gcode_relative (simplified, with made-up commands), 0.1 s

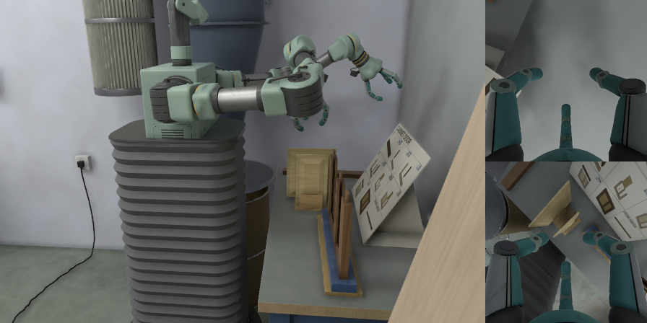R 429 25 322, 15 29 -94, 28 -93 -24, 62, tips 0 -39 146, 33 19 146, -33 19 147. L 737 334 387, 71 19 -68, 17 89 42, 82, tips 0 49 147, 42 -25 147, -42 -25 147. Base. Camera 382 -1265 600, -13 94 -31, 99 13 -2

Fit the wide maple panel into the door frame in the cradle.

T1 G91 G1 X0.1 Y18.4 Z-12.3 A-2.4 B-0.4 C-2.9 S62.1
T2 G91 G1 X0.0 Y0.4 Z-0.1 A0.0 B0.0 C0.0 S82.6
